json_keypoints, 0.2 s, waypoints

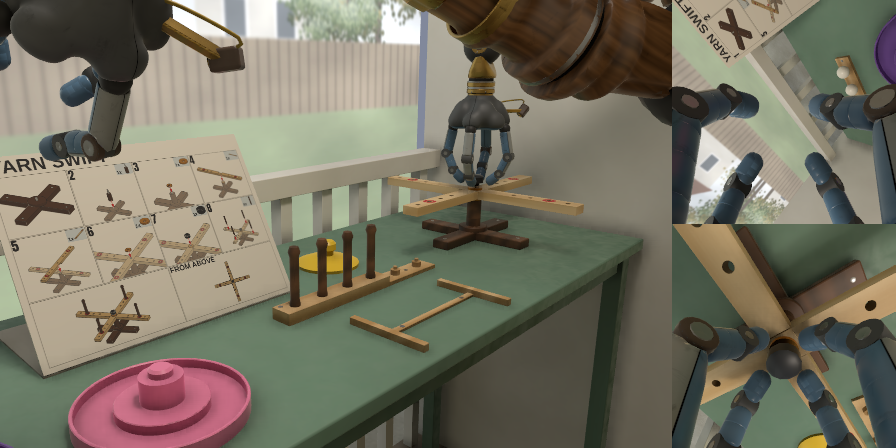R 556 -578 143, 0 0 -100, -15 99 0, 45, tips 0 -32 179, 32 0 179, 0 32 179, -33 0 179. L 504 419 357, 81 0 -58, -57 -14 -81, 70, tips 0 45 179, 45 0 179, 0 -45 179, -45 0 179. Base. Camera -20 666 382, 60 -76 -25, -79 -62 0
{"right": {"points": [555.4, -577.6, 262.7, 560.4, -610.1, 142.8, 550.8, -545.7, 142.6], "thumb": [0.0, -32.5, 178.8], "index": [32.4, -0.3, 178.5], "middle": [0.4, 32.2, 178.8], "ring": [-32.5, 0.1, 178.6]}, "left": {"points": [406.0, 419.3, 426.4, 478.1, 413.0, 320.8, 529.4, 425.7, 393.0], "thumb": [0.0, 44.6, 178.9], "index": [44.7, 0.0, 179.1], "middle": [0.0, -44.5, 178.8], "ring": [-44.6, 0.0, 178.9]}, "base": [0.0, 0.0, 0.000]}

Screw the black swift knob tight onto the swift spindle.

{"right": {"points": [555.1, -578.8, 262.6, 564.0, -610.5, 142.6, 546.6, -546.9, 142.6], "thumb": [0.0, -32.6, 178.8], "middle": [0.3, 33.5, 178.9], "ring": [-33.3, 0.0, 179.0]}, "left": {"points": [405.7, 419.7, 426.4, 477.7, 413.4, 320.6, 529.3, 426.2, 392.9], "thumb": [0.0, 45.1, 179.5], "index": [44.5, 0.0, 179.2], "middle": [0.0, -44.9, 179.3], "ring": [-44.9, 0.0, 179.3]}, "base": [0.1, -0.4, -0.001]}
